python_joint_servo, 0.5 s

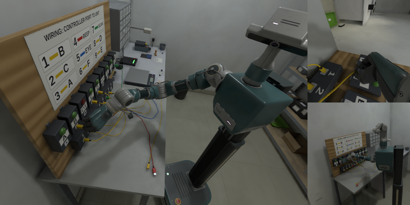R joints 40 33 -34 96 33 -51 -51, 698 -144 999, 76 -31 -58, 38 93 0, 0, tips 16 39 124, 16 54 124, 6 45 64, -10 42 57, -21 40 52. Torso joints 731. Base. Camera 611 337 1562, -32 -69 -65, -94 30 15
arm.servo_j([0.695, 0.570, -0.586, 1.676, 0.583, -0.887, -0.887])
arm.gripper.move(0.000)
arm.move_thumb(0.016, 0.039, 0.124)
arm.move_index(0.016, 0.054, 0.124)
arm.move_middle(0.006, 0.045, 0.064)
arm.move_ring(-0.010, 0.042, 0.057)
arm.move_little(-0.021, 0.040, 0.052)
torso.move(0.731)
base.move(0.000, 0.000, 0.000)

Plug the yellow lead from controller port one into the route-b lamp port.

arm.servo_j([0.712, 0.569, -0.587, 1.637, 0.599, -0.866, -0.911])
arm.move_thumb(0.018, 0.066, 0.111)
arm.move_index(0.021, 0.029, 0.111)
arm.move_middle(0.006, 0.045, 0.063)
arm.move_ring(-0.010, 0.043, 0.056)
arm.move_little(-0.021, 0.041, 0.051)
